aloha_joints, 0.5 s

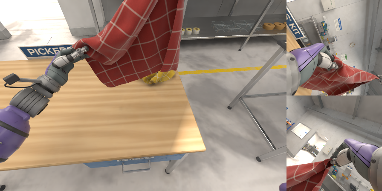R joints 143 67 -103 119 45 -25 62, 536 -144 1389, 72 37 -58, 49 33 81, 0, tips 16 42 125, 22 55 126, 6 48 123, -12 47 122. L joints 30 48 -26 105 5 15 149, 518 148 1137, 21 -92 34, -98 -20 4, 0, tips 15 -42 126, 22 -53 127, 5 -48 125, -13 -47 122. Torso joints 498. Base. Head -5 52. Camera 122 -6 1385, 61 -5 -79, -9 -100 0
[0.518, 0.843, -0.451, 1.828, 0.093, 0.269, 2.606, 0.00, 0.015, -0.042, 0.126, 0.022, -0.053, 0.127, 0.005, -0.048, 0.125, -0.013, -0.047, 0.122, 2.498, 1.171, -1.801, 2.075, 0.779, -0.433, 1.081, 0.00, 0.016, 0.042, 0.125, 0.022, 0.055, 0.126, 0.006, 0.048, 0.123, -0.012, 0.047, 0.122, 0.498, 0.000, 0.000, 0.000, -0.086, 0.908]

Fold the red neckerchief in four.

[0.533, 1.024, -0.374, 2.039, 0.080, -0.070, 2.614, 0.00, 0.021, -0.087, 0.100, 0.018, -0.024, 0.111, 0.005, -0.037, 0.118, -0.013, -0.047, 0.122, 2.541, 1.262, -1.934, 2.064, 0.993, -0.321, 0.841, 0.00, 0.021, 0.081, 0.102, 0.019, 0.029, 0.113, 0.005, 0.040, 0.118, -0.012, 0.047, 0.122, 0.498, 0.000, 0.000, 0.000, -0.089, 0.906]
